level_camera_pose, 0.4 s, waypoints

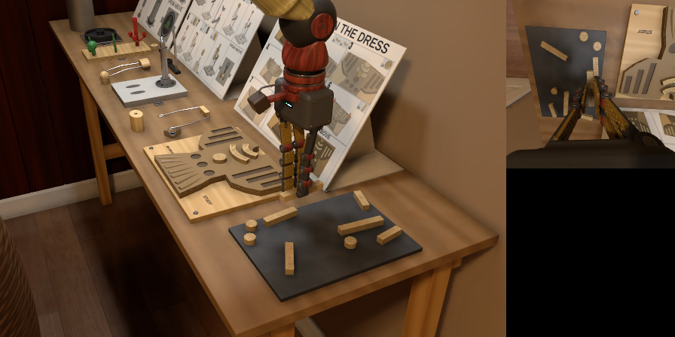R 77 495 773, 0 100 -1, -53 0 85, 12. Camera 579, 0 52 86, 100 0 0
R519624443500600499447500585012

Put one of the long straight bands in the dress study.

R504624468500600500454500589000
